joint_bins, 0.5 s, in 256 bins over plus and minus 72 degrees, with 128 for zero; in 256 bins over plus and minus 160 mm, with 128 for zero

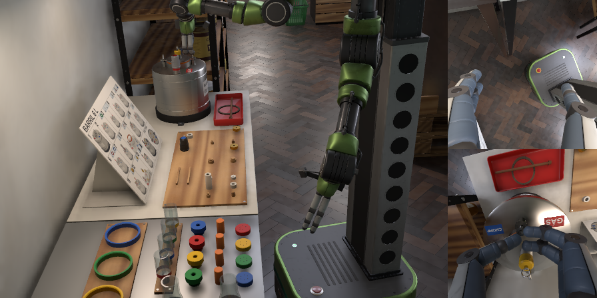R joints 23 10 92 -42 -94 -103, 469 -472 248, -1 -5 -100, 27 96 -5, 1, tips 0 -10 130, 12 10 131, -12 6 129. L joints 58 -5 64 15 -107 -8, 240 339 12, 21 -27 -94, -52 -84 12, 126, tips 0 75 145, 12 -74 147, -12 -74 147. Torso joints 817. Base. Camera 670 1498 868, -14 -87 -47, -98 19 -6

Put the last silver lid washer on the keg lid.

128 128 127 128 129 129 0 128 128 128 128 128 128 128 128 128 128 128 128 128 128 128 255 128 128 128 128 128 128 128 128 128 128 128 128 128
